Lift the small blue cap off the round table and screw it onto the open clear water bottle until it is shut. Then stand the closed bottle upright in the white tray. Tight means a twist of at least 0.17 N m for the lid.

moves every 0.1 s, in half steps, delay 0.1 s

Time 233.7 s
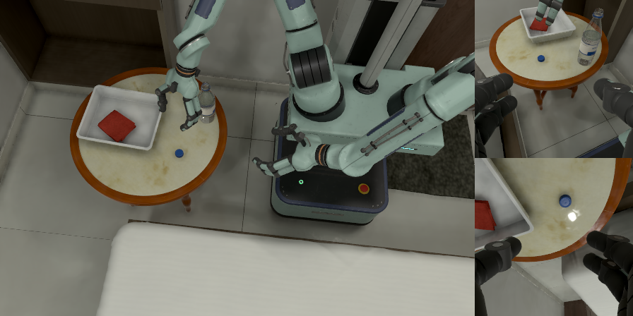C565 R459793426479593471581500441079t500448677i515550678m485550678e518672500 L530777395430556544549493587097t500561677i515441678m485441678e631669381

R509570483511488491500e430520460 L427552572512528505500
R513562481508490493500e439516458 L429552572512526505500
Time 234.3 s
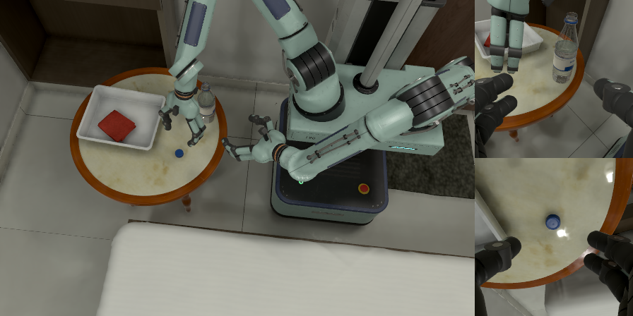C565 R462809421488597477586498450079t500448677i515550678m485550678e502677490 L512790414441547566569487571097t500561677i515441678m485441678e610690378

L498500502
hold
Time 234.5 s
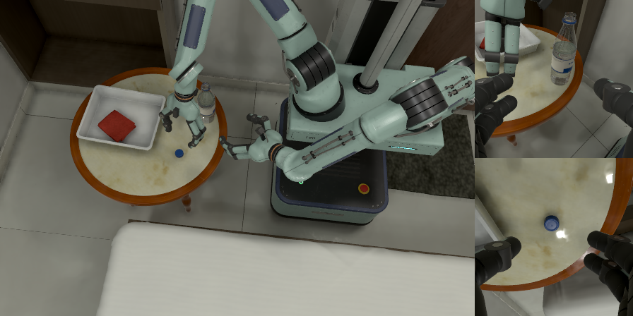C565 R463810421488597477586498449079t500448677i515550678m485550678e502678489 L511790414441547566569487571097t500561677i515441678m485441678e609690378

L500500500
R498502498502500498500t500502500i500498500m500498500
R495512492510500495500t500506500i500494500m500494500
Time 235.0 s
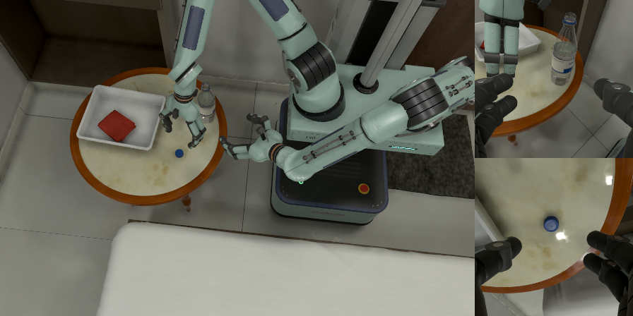C565 R462812420491598481586498449073t500451677i515547678m485547678e497680485 L511790414441547566569487571097t500561677i515441678m485441678e610690378

R483548479523500489500t500511500i500489500m500489500e430568471
R485556481521500489500t500511500i500489500m500489500e429582477
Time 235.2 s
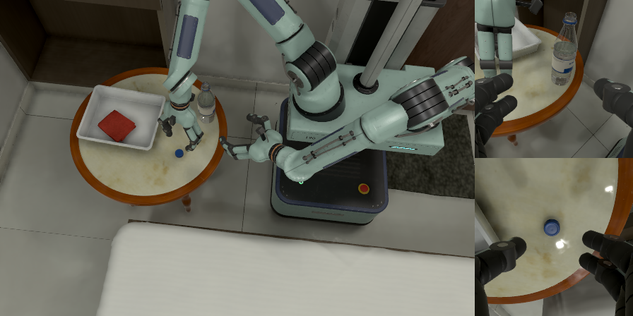C565 R460816418494599488586499449060t500458677i515540678m485540678e489687483 L511790414441547566569487571097t500561677i515441678m485441678e610690378

R487564485519500491500t500509498i500494499m500494499e436578472
R491562491512500495500t500501500i500499500m500499500e450562473
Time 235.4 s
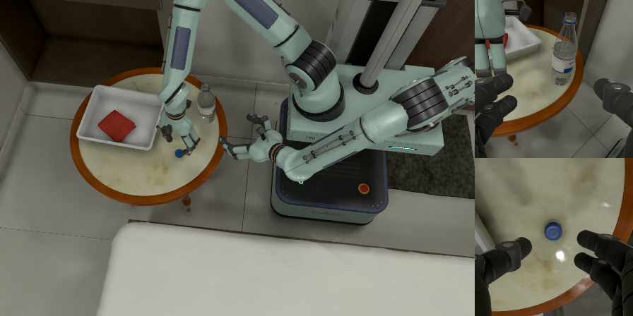C565 R459822416498600495586499449047t500465677i515534678m485534678e483695481 L511790414441547566569487571097t500561677i515441678m485441678e610690378

R496554494508500499500t500501500i500499500m500499500e465548478
R500542498t500506499i500495499m500495499e479534489
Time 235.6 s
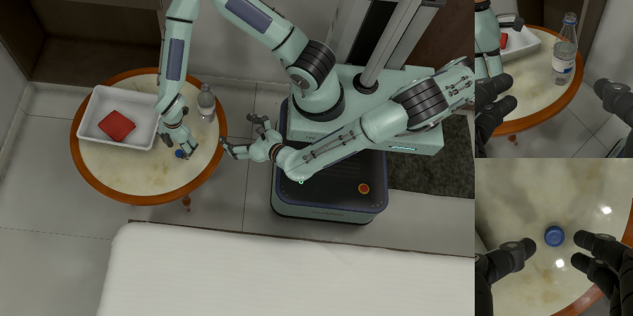C565 R458829416500600499586499449045t500466676i515533678m485533678e479701478 L511790414441547566569487571097t500561677i515441678m485441678e610690378

R500532498t500518495i500487497m500487497
R500520500t500500501i500499500m500499500
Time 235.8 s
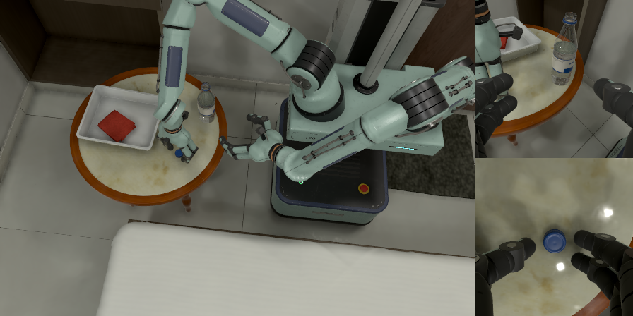C565 R458833416500600500586500449039t500470676i515531677m485531677e477703477 L511790414441547566569487571097t500561677i515441678m485441678e610690378

hold
Rt500489503i500506503m500506503
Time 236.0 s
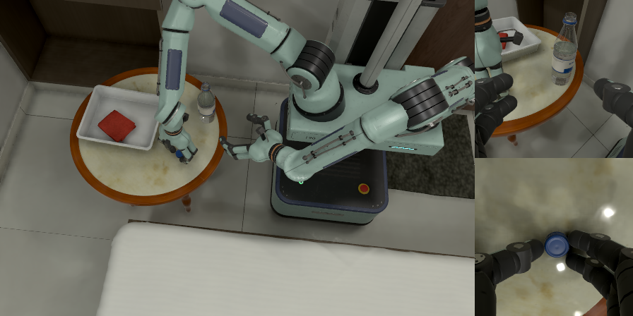C565 R458834415500600500586500450028t500476674i515526676m485526676e477704477 L511790414441547566569487571097t500561677i515441678m485441678e610690378

Rt500490502i500505502m500505502
Rt500491502i500505502m500505502
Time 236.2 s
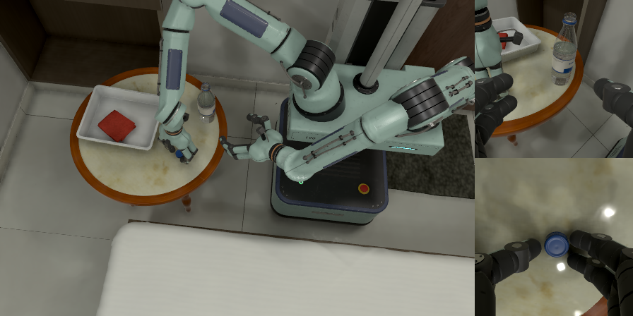C565 R458834415500600500586500450035t500471676i515528677m485528677e477704477 L511790414441547566569487571097t500561677i515441678m485441678e610690378

Ri500505502m500505502
R502504504t500495502i500506502m500506502
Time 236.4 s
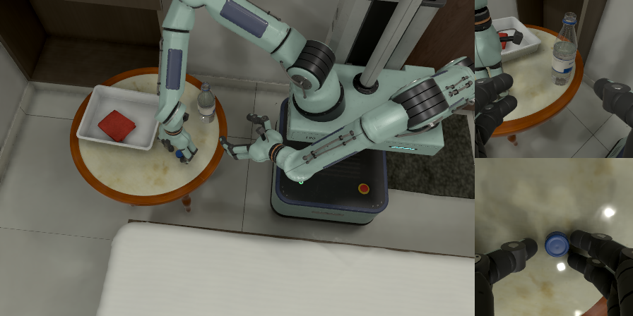C565 R458834415500600500586500450039t500468676i515529677m485529677e477704477 L511790414441547566569487571097t500561677i515441678m485441678e610690378

R504502506t500500501i500501501m500501501
Rt500505500i500496500m500496500
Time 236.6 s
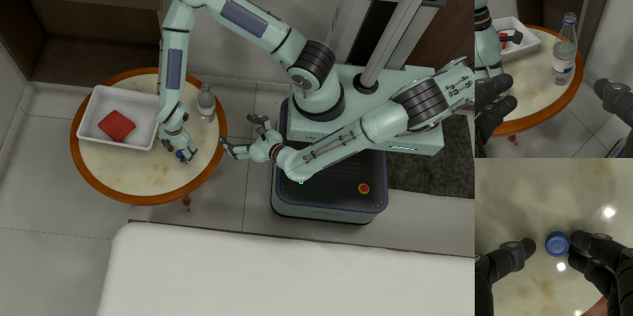C565 R458834416500600500586500449042t500465677i515530678m485530678e477703478 L511790414441547566569487571097t500561677i515441678m485441678e610690378

Rt500507499
Rt500507499i500495500m500494500
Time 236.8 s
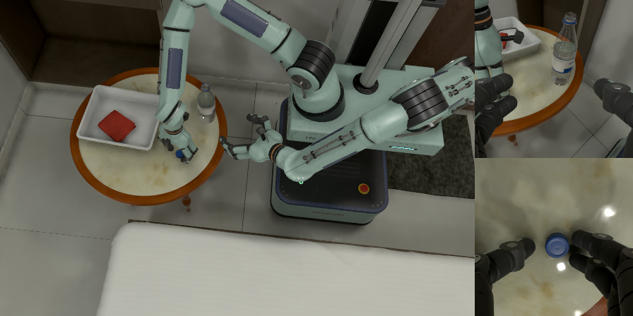C565 R458834416500600500586500449039t500467677i515529678m485529678e477703478 L511790414441547566569487571097t500561677i515441678m485441678e610690378

Rt500506500i500495500m500495500
Rt500505500i500495500m500495500
